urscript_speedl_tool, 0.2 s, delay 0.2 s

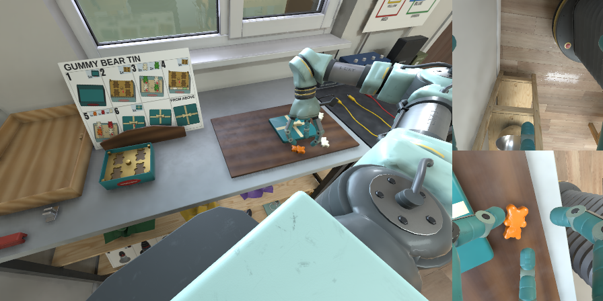R 274 458 432, 20 91 -35, -49 -22 -85, 53, tips 0 -34 147, 29 17 147, -30 17 146. L -463 358 -178, 0 100 0, 58 0 82, 142, tips 0 82 147, 71 -41 147, -71 -41 147. Base. Head -37 50. Camera 526, 0 77 64, 100 0 0

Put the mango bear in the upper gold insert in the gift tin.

speedl(in_tool([-0.003, 0.002, 0.000, 0.00, 0.00, 0.00]), a=5) # right
rq_move(160) # right
set_thumb([0.000, 0.000, 0.000]) # right
set_index([0.000, 0.000, 0.000]) # right
set_middle([0.000, 0.000, 0.000]) # right
speedl(in_tool([0.000, 0.000, 0.000, 0.00, 0.00, 0.00]), a=5) # left
rq_move(0) # left
set_thumb([0.000, 0.000, 0.000]) # left
set_index([0.000, 0.000, 0.000]) # left
set_middle([0.000, 0.000, 0.000]) # left
set_base([0.000, 0.000, 0.00])
set_head([0.00, 0.00])
